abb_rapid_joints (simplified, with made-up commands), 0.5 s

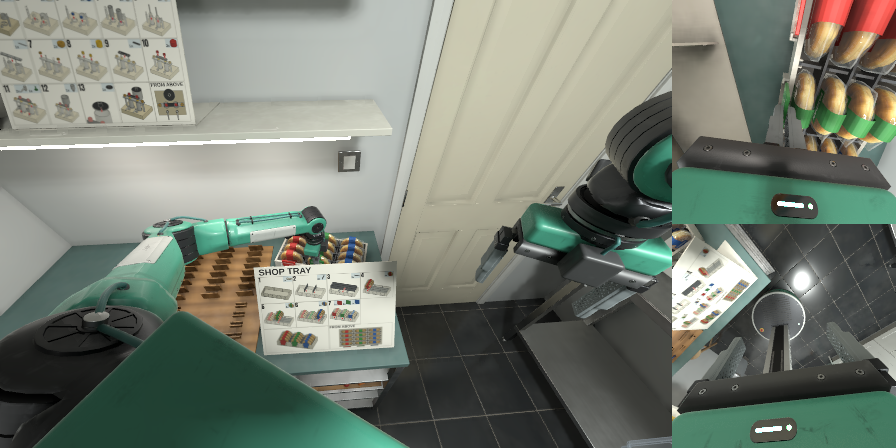R joints 108 41 -81 126 -67 98 -92, 403 -131 525, 0 0 -100, 0 -100 0, 110. L joints 50 50 -70 89 65 -78 -38, 583 342 110, 0 0 -100, 97 26 0, 4. Torso joints 873. Base. Head 26 43. Camera 130 37 810, 66 32 -68, 44 -90 0
T_ROB_R: MoveAbsJ [108.1,40.8,-81.2,126.4,-66.5,98.0,-91.6], v10, fine, tool0;
T_ROB_R: g_MoveTo 110.0;
T_ROB_L: MoveAbsJ [50.2,50.2,-70.2,89.3,65.4,-77.9,-38.0], v10, fine, tool0;
T_ROB_L: g_MoveTo 3.7;
Set_torso [873.4];
Set_base [0.0,0.0,0.0];
Set_head [26.1,43.0];

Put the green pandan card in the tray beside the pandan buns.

T_ROB_L: MoveAbsJ [48.3,48.9,-70.8,86.6,64.0,-75.2,-38.7], v60, fine, tool0;
T_ROB_L: g_MoveTo 0.0;
Set_base [-0.1,0.1,0.0];
Set_head [26.0,42.9];
